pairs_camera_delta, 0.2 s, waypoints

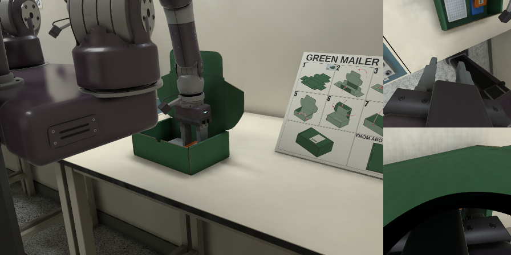R 9 52 1129, 7 94 32, 71 18 -68, 48. L -255 -159 1132, 28 95 13, 31 4 -95, 40. Base. Camera 448, -6 -95 -32

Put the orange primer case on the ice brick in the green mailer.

R: position x=+1 y=+3 z=+1 rotation rx=+0.1 ry=+0.0 rz=+0.0 grip=-4 | L: position x=+0 y=+0 z=+0 rotation rx=+0.0 ry=+0.0 rz=+0.1 | base forward=+0 left=+0 turn_left=+0.0
